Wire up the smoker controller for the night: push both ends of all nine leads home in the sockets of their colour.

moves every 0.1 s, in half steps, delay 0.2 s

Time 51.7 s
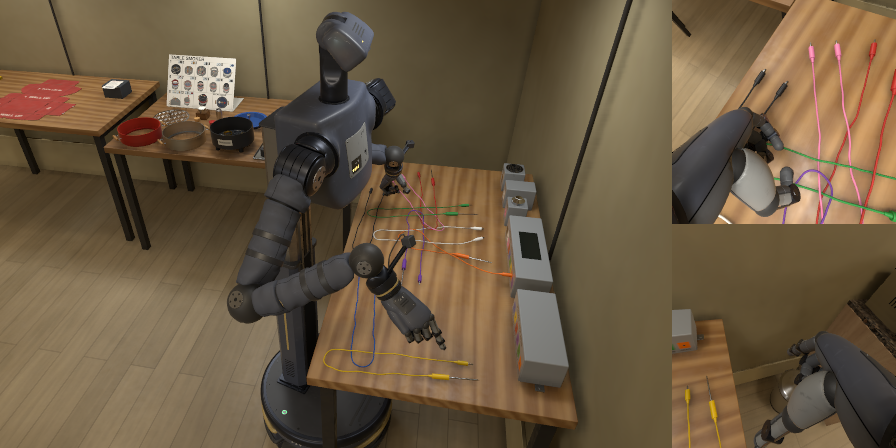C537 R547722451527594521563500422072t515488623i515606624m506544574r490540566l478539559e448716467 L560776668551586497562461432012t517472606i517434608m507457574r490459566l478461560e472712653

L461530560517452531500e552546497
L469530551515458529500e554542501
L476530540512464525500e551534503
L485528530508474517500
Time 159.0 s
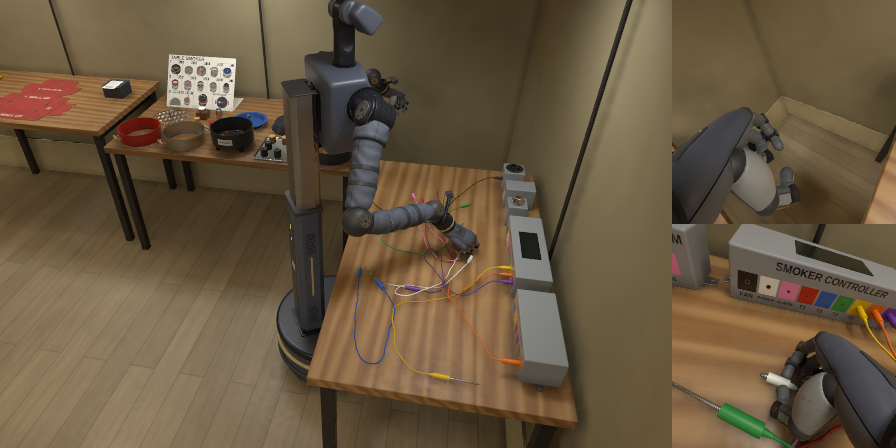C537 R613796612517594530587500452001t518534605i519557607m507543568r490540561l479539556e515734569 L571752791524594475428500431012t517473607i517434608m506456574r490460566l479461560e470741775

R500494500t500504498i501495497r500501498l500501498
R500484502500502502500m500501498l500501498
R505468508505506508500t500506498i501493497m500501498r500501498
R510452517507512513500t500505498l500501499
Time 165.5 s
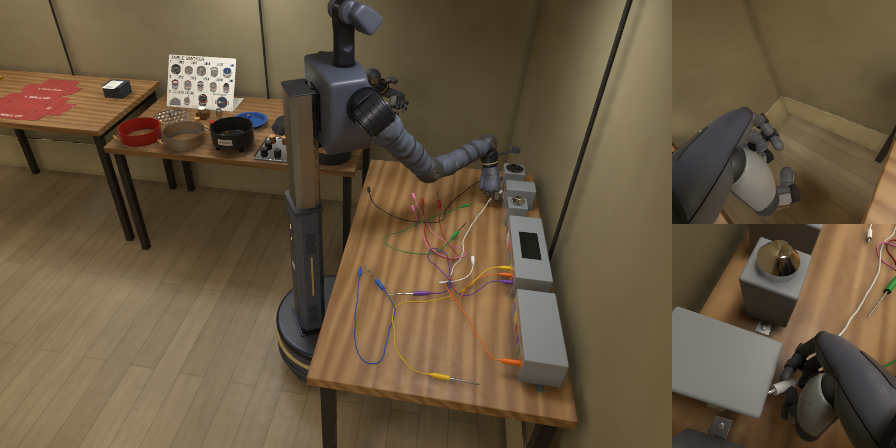C537 R659788680541588525474538411000t508538604i519554607m507545563r490543556l478542551e580737647 L571752791524594475428500431012t517473607i517434608m506456574r490460566l479461560e470741775

hold
R508500497
R506498497
Rt515524485i505478482
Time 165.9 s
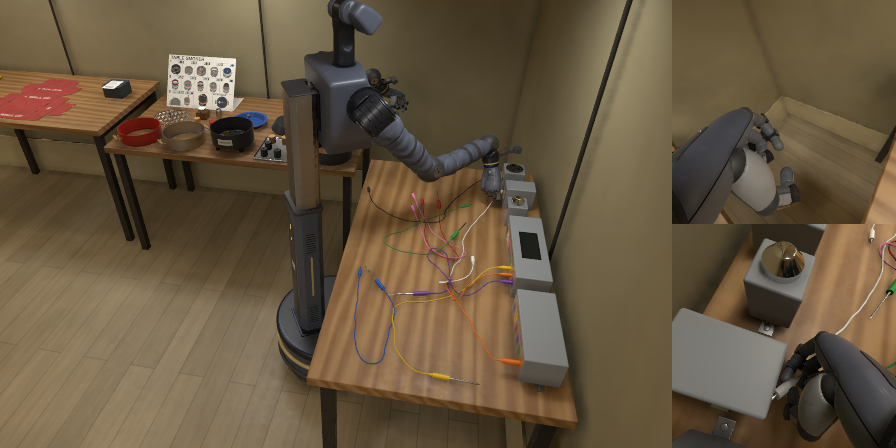C537 R660788680541587525474538411000t506538603i519552607m507545563r490543556l478542551e581736647 L571752791524594475428500430012t517473607i517434608m506456574r490460566l479461560e470741775

hold
R502500498498502502500
R490500501496502502500t516522488i504482485m500500499r500501499l500500499e504498498
R476498506494502503500t516512497i502492494m500501498l500501499e500502496
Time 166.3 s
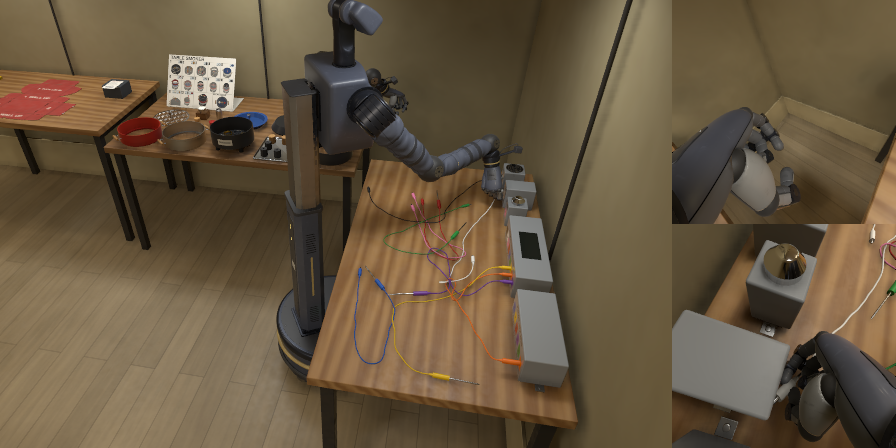C537 R661787680542587525474538411000t504539603i520550607m507545563r490543556l478542551e581736647 L571752791524594475428500430012t517473607i517434608m506456574r490460566l479461560e470741775

R459494512486504503500t516506501i500502500m500500499e498502500
R439494516478508506500t515502502i499506502m500499503r500499502l501499502e497500508
R420494522471510509500t516501502i499506502m500498506r500498505l501498504e483504530
R410498524467512511500t516500502i499507503m500499507r500498506l501498505e467506551
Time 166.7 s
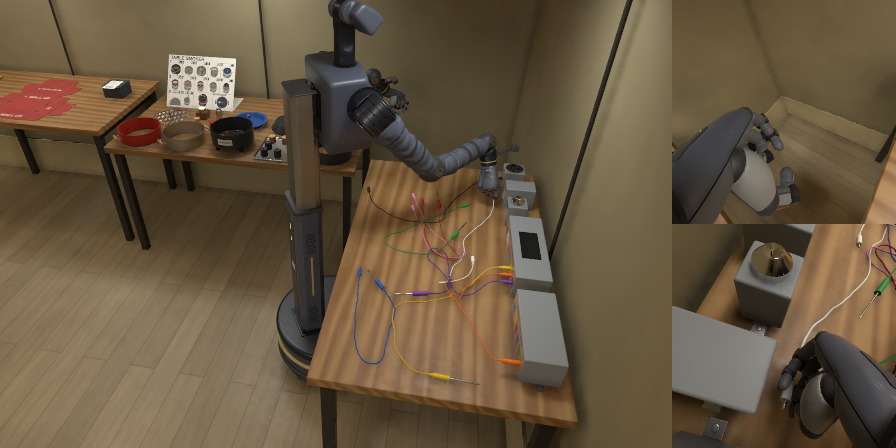C537 R656787681540590519471532410000t502543603i521542604m507546561r490543555l478543550e581735647 L571752791524594475428500431012t517473607i517434608m506456574r490460566l479461560e470741775

R422502523471510509500t514505499m500500507r500499506l501498505e446506569
R455502512482506506500t507508496i500499499r500499504e453504557
R482504504t507523483i504482485m499500500r499500500l500500501
R498502498t507525480i505479482m500500497r500500497l500500498
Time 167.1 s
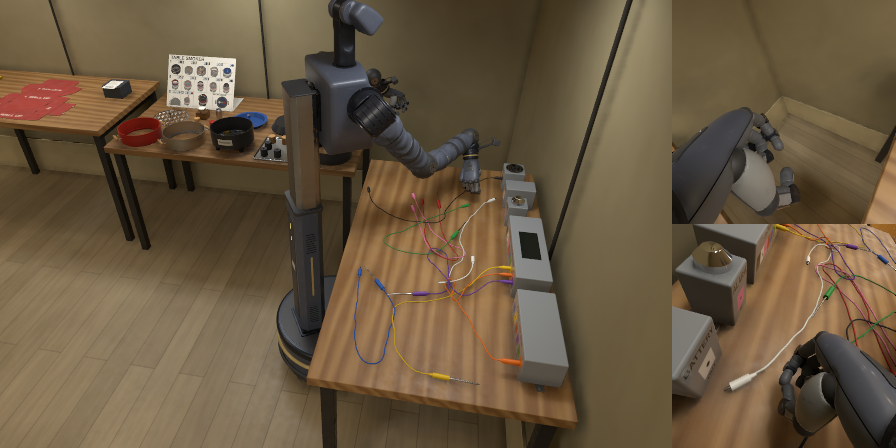C537 R638786685535594496463510408000t514540607i520551608m507544570r490541562l479540556e574737657 L571752791524594475428500430012t517473607i517434608m506456574r490460566l479461560e470741775

Rt507523483i505480483m500500497
Rt506520486i504482486m500500497r500500497l501501498
Rt506518487i504483487m500500497r500501497l501501498
Rt505513491i503488491m500500497l500501498
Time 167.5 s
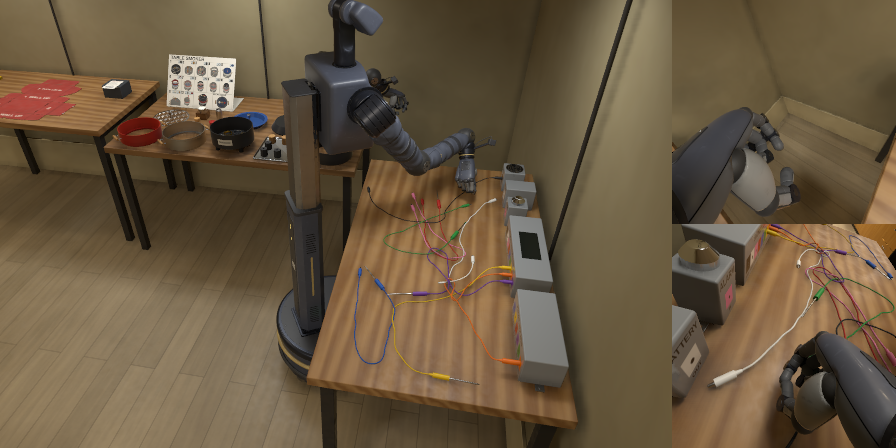C537 R636787685533594493461507408000t515543606i519551608m507544569r490541561l479539555e571737660 L571752791524594475428500431012t517473607i517434608m506456574r490460566l479461560e470741775

Rt504510493i502491493m500500497r500501497l500500498
Rt504507494i502493494m500500497l500501498
Rt503505496i502496496m500500497r500501497l500501498
Rt503501498i501499499m500501497l500501498
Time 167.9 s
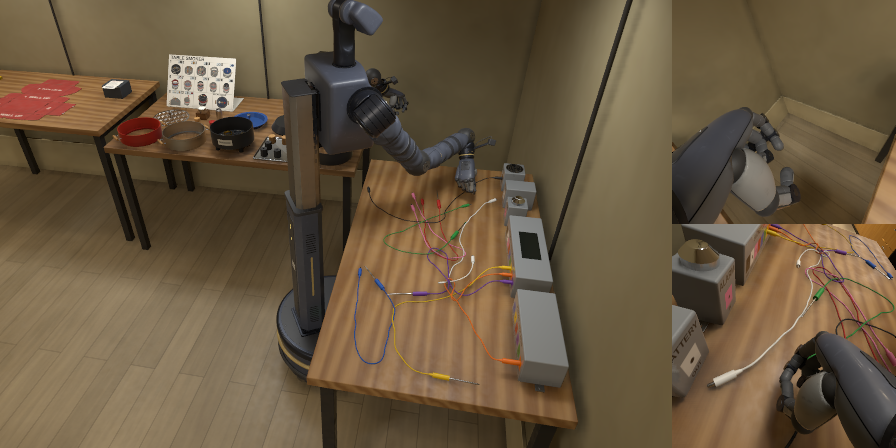C537 R636787686533594493461507408000t515543606i519551608m507544565r490542558l479540553e572737660 L571752791524594475428500430012t517473607i517434608m506456574r490460566l479461560e470741775

Rt502500499i501501500
R500498500t502496500i500504501m500500502r500500501l500499501
Rt501490502i499510502m500499506r500498506l501498505
Rt500485501i498515501m500499510l501498508
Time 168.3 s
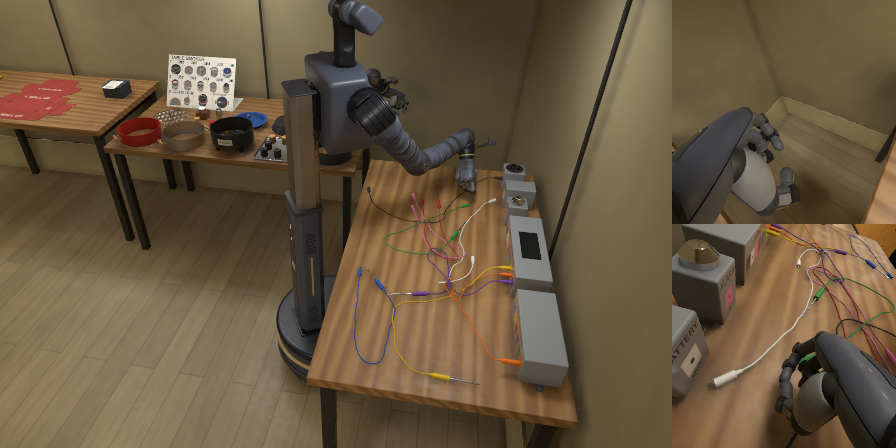C537 R636787686533594493461507408000t516541605i521552607m507545561r490542555l478542550e572737660 L571752791524594475428500431012t517473607i517434608m506456574r490460566l479461560e470741775

Rt500488501i498512500m500500508r500499509l501499505
R500498500t500494499m500500506
Ri499502500m500500504l500500502
Ri499500500
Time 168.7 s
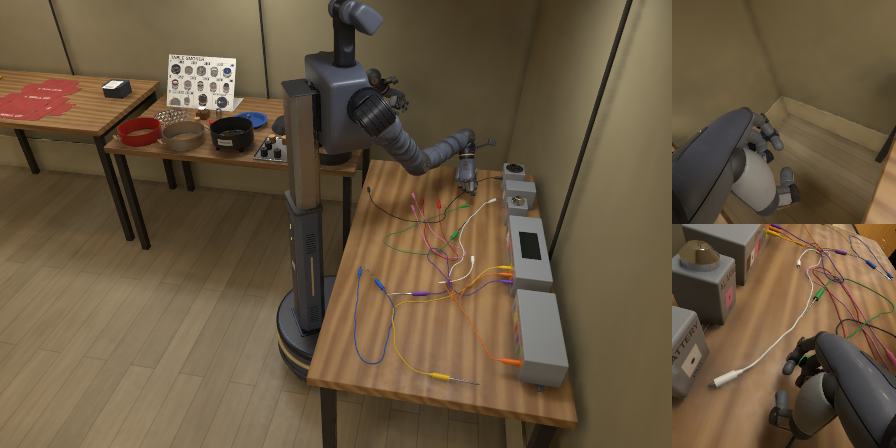C537 R636787686533594493461507408012t517527607i519566608m507544571r490540562l479539557e572737660 L571752791524594475428500431012t517473607i517434608m506456574r490460566l479461560e470741775

Rt500501500i499499500l500500502
hold
hold
R502500498500494500500
R505502493498486500500t501501501i500499500
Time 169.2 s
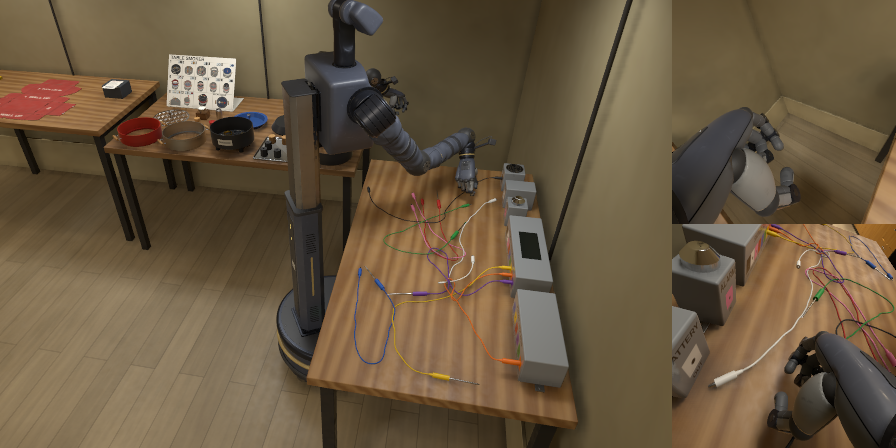C537 R636786686533594493461507408014t517527606i517567608m507544575r490541566l479539560e572737660 L571752791524594475428500430012t517473607i517434608m506456574r490460566l479461560e470741775

R509502491498478500500e505512469
R513502489498470500500t500501500e512514455
R519502484498460500500e517516440
R520504482498454500500e516516432
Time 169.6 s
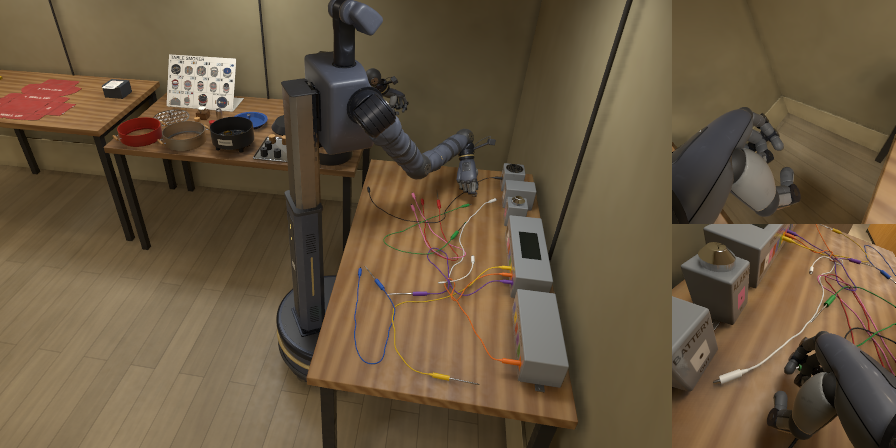C537 R638787684534594496474506404012t518527607i517566608m507544575r490541566l479539560e572739656 L571752791524594475428500431012t517473607i517434608m506456574r490460566l479461560e470741775

R520504482496452500500e516512430
R521504484496452500500e512510435
R521504484498452500500e506508435
R521502484498454498500
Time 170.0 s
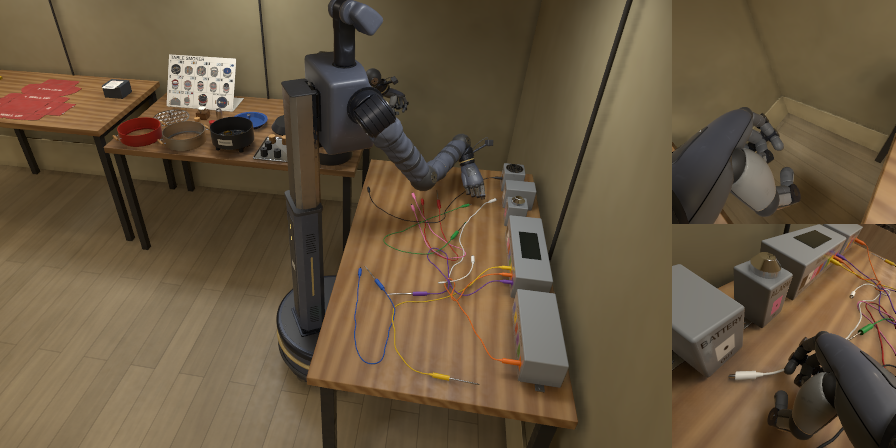C537 R642787681534594505508503400012t517528606i517566608m507544575r490541566l479539560e575742642 L571752791524594475428500431012t517473607i517434608m506456574r490460566l479461560e470741775

R517502486498460498500
R515502489498466500500
R511502491498476500500
R507502493500484498500
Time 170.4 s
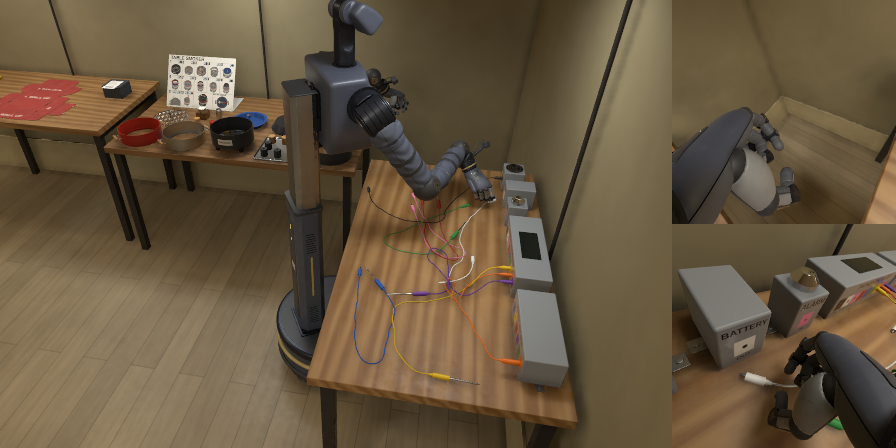C537 R646788678531594514541501409012t517528606i517566608m507544575r490541566l479539560e576743629 L571752791524594475428500431012t517473607i517434608m506456574r490460566l479461560e470741775

Re493506491
R502500498500498500500
R500498500
hold
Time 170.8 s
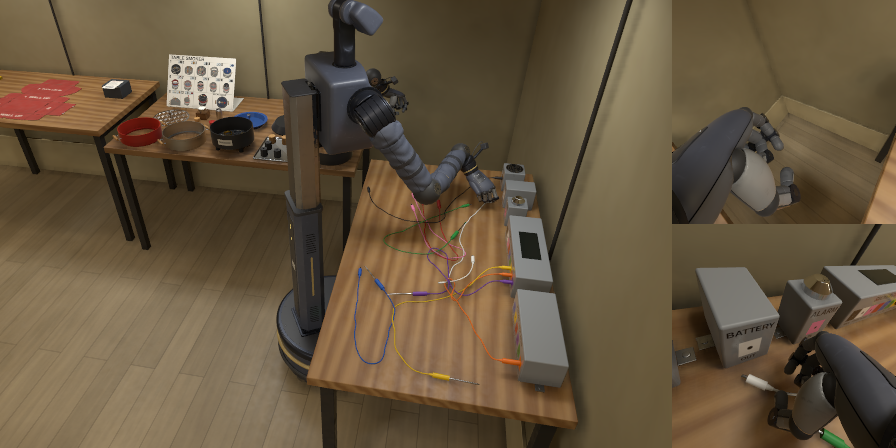C537 R647789677529594517550500413012t517528606i517566608m507544575r490541566l479539560e576744624 L571752791524594475428500431012t517473607i517434608m506456574r490460566l479461560e470741775

R502500502
R513504507
R525510512
R527526514500498500500
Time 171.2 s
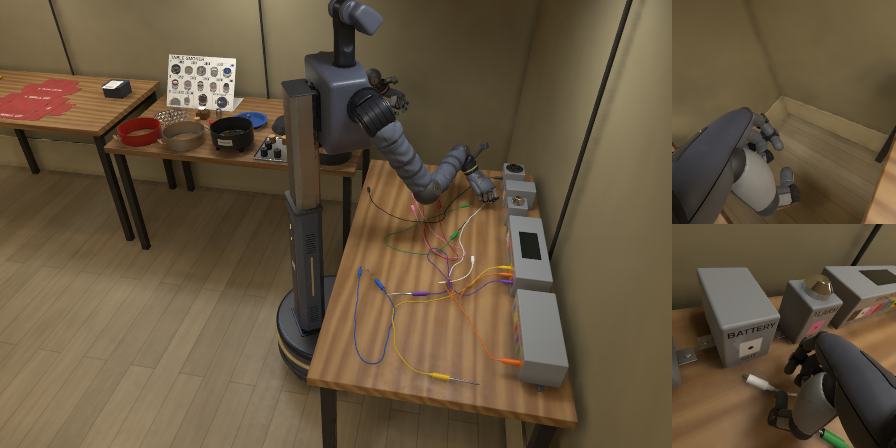C537 R648789677529594517550500413012t517528606i517566608m507544575r490541566l479539560e576744624 L571752791524594475428500431012t517473607i517434608m506456574r490460566l479461560e470741775

R523538514
R515530509
R504518504
hold
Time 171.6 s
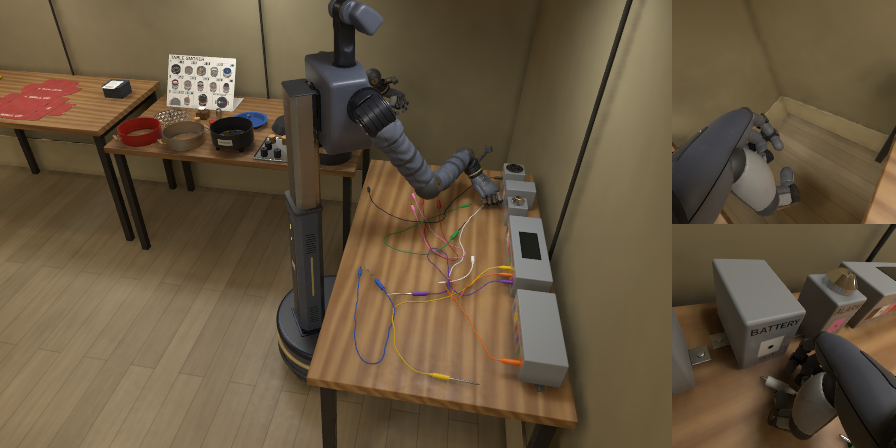C537 R653795680529594517551500414012t517528606i517566608m507544575r490541566l479539560e578742629 L571752791524594475428500430012t517473607i517434608m506456574r490460566l479461560e470741775

hold
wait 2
Rt500504500i500495500
hold
Ri501495500
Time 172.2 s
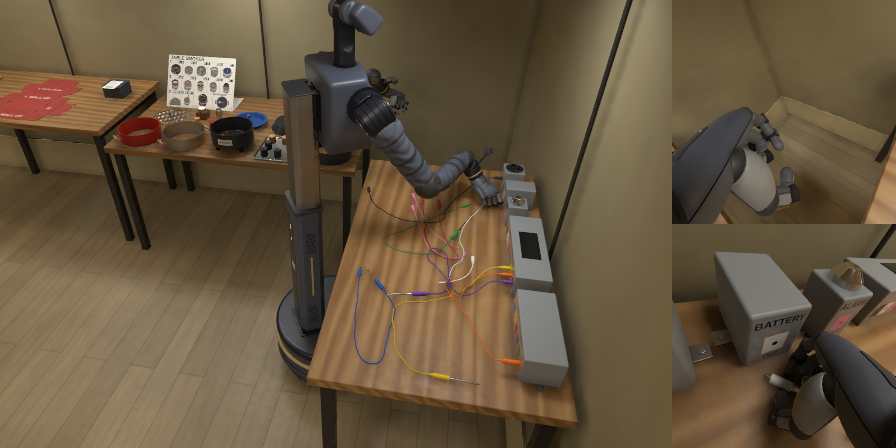C537 R654796681529594517551500414012t517528606i517566608m507544575r490541566l479539560e577742631 L571752791524594475428500431012t517473607i517434608m506456574r490460566l479461560e470741775

Rt501502500i501495500
Rt500502500i500495500
Rt500502500i500495500
Rt500503500i501495500
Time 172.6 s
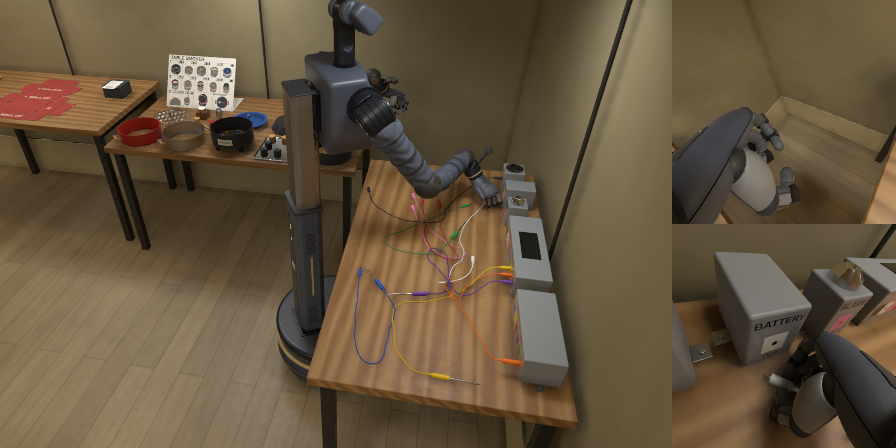C537 R654796680529594517551500414005t517532606i518560608m507544575r490541566l479539560e577742631 L571752791524594475428500430012t517473607i517434608m506456574r490460566l479461560e470741775

Rt500501499i500498498m500500499
R500502500t501504497i501496496m500500497r500500497l500500498
Rt501507496i501493495l501500497
Rm500500497r500500497
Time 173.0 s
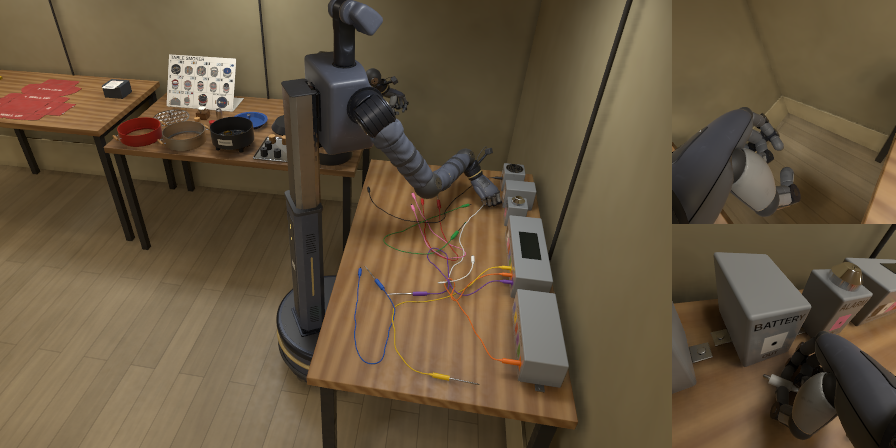C537 R654796680529594517551500414002t517533607i519556609m507544574r490541566l479539560e577742631 L571752791524594475428500431012t517473607i517434608m506456574r490460566l479461560e470741775

Rt501508497i502492497m500500497r500500497l501501497
Rm500500497
Rm500500497r500500497l500500498
Ri500492496m500500497r500500497l500500498
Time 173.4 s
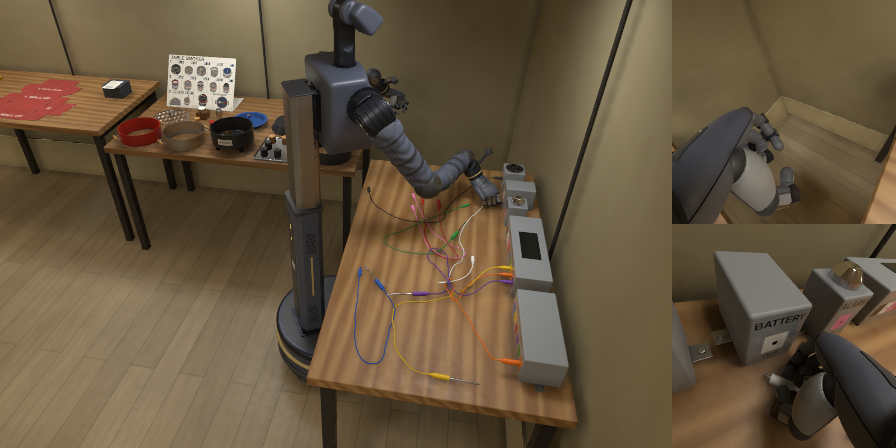C537 R654796680529594517551500414000t518534606i519556607m507544570r490540562l479540556e577742631 L571752791524594475428500431012t517473607i517434608m506456574r490460566l479461560e470741775

hold
R500496500t501508496m500500497r499501497l500501498
R500490500
R500480500502504500500
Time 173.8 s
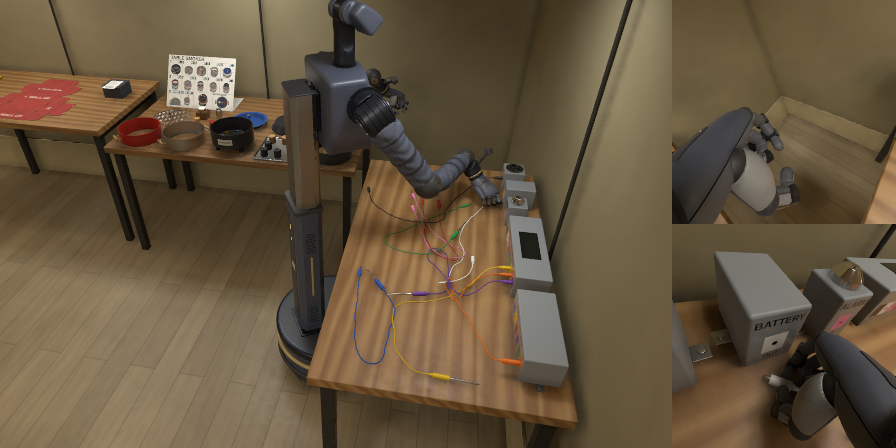C537 R654796680529594517551500414000t518534606i519555608m507544567r491540559l479540553e577742631 L571752791524594475428500431012t517473607i517434608m506456574r490460566l479461560e470741775

R498466500506512501500m500501498r500501499l500501499
R492456501513524505500
R484452501517534508500
R472458507519542508500r500501499e498498520
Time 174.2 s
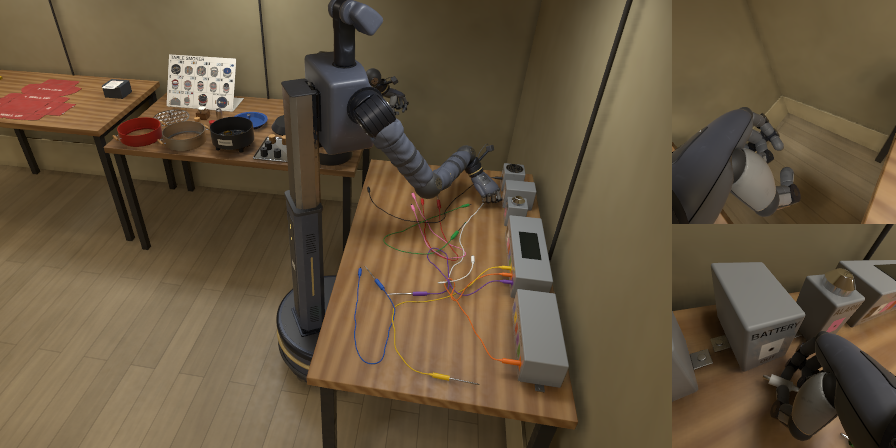C537 R653792681530594518547502412000t518534606i519555608m507544564r490541557l478541552e578742631 L571752791524594475428500431012t517473607i517434608m506456574r490460566l479461560e470741775

R461466510521544508500
R451478511523544506500
R445492511524544504500
R451502511522542502500
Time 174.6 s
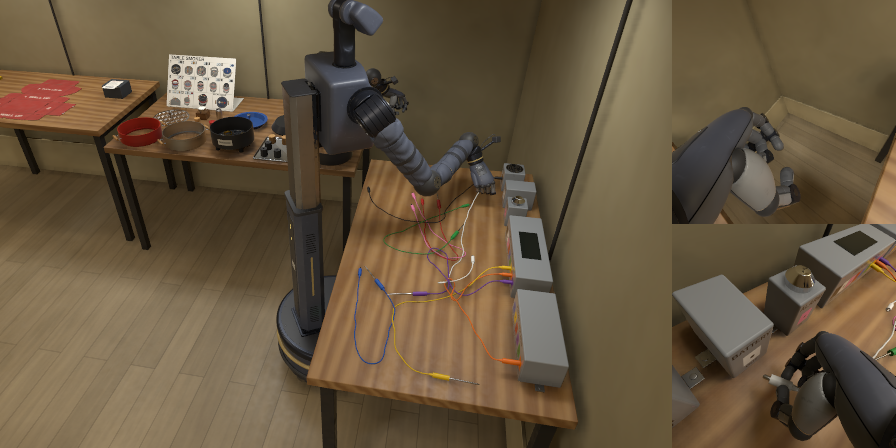C537 R648782682530592523518518403001t518534606i519555608m507545563r490542556l478542551e577742635 L571752791524594475428500431012t517473607i517434608m506456574r490460566l479461560e470741775

R463512507516536501500
R482520504512526499500
R502522502508516499500
R508516499504508500500
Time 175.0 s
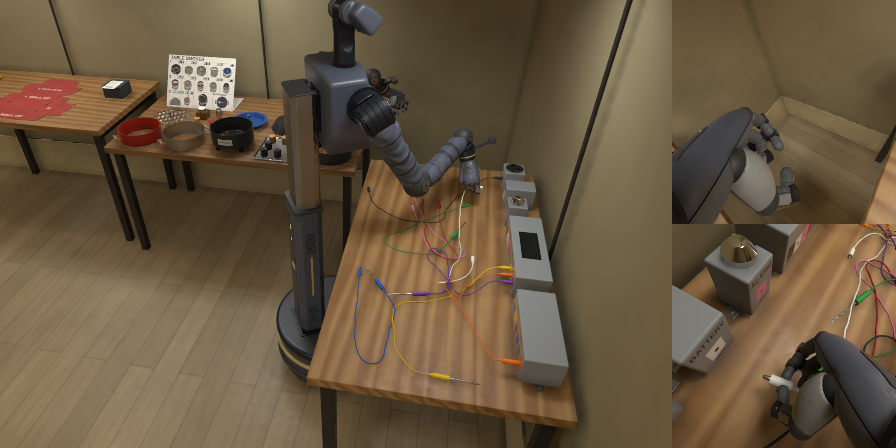C537 R637782684537589527488534407001t518534606i519555608m507545563r490543556l478542551e568747639 L571752791524594475428500431012t517473607i517434608m506456574r490460566l479461560e470741775

R506506499
hold
hold
hold
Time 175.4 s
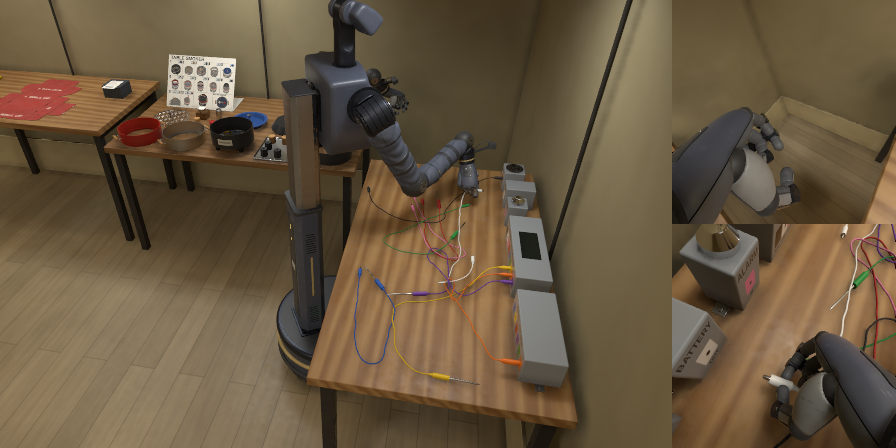C537 R638786684540587528481537409001t518534606i519555608m507545563r490543556l478542551e567747640 L571752791524594475428500431012t517473607i517434608m506456574r490460566l479461560e470741775

R514502497500502500500
R530506493
R545508492500504502500
R557508489500504502500e541474506
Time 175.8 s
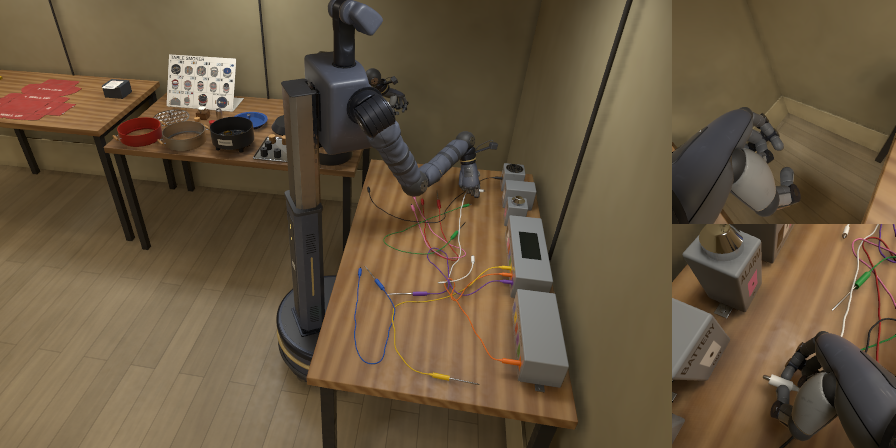C537 R640786684540587527480537409001t518535606i519555608m507545563r490543556l478542551e568747641 L571752791524594475428500431012t517473607i517434608m506456574r490460566l479461560e470741775

R555504489500504500500t501509496i502491495
R545504490
R532502495502502500500
R520498496
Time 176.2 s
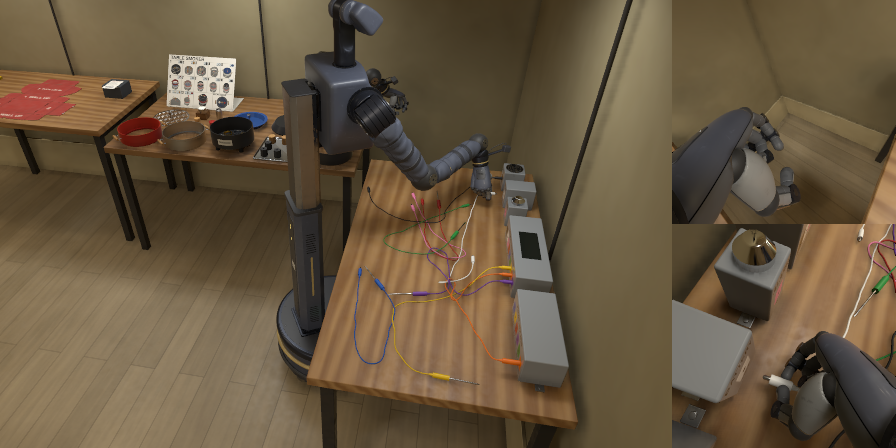C537 R652788682540588526477537410001t517535606i519555608m507545563r490543556l478542551e575742642 L571752791524594475428500430012t517473607i517434608m506456574r490460566l479461560e470741775

R510498497500500500500
R508500497
R508500499
R508500499
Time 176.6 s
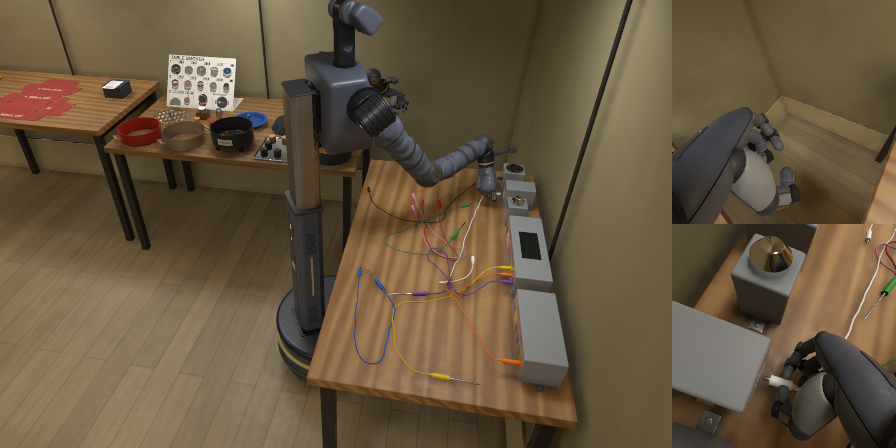C537 R656788681540588527477538410001t517535606i520555608m507545563r490543556l478542551e579739643 L571752791524594475428500430012t517473607i517434608m506456574r490460566l479461560e470741775

R508500499
R508498499
hold
hold
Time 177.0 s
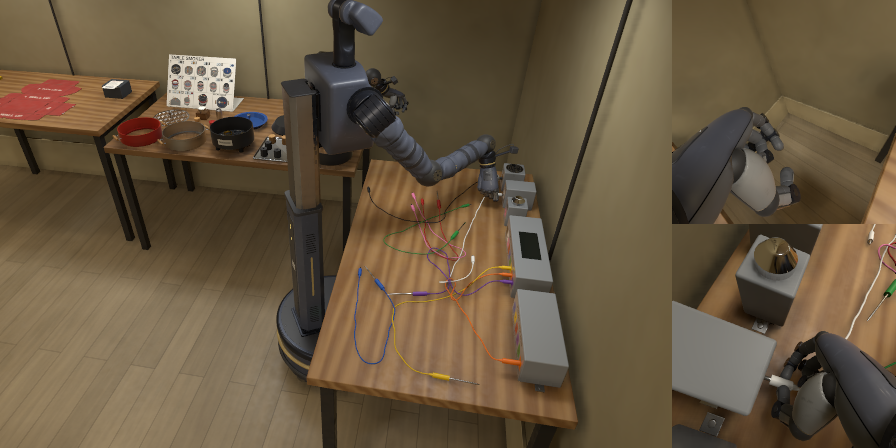C537 R657788680540588527477538410000t517535606i520555608m507545563r490543556l478542551e580738644 L571752791524594475428500431012t517473607i517434608m506456574r490460566l479461560e470741775

R508498501t502511494i501488493
Rt503519489i503482488m500500501r500500501l500500501
R510496503t505525483i504476481
R512496503t505525483l501500500
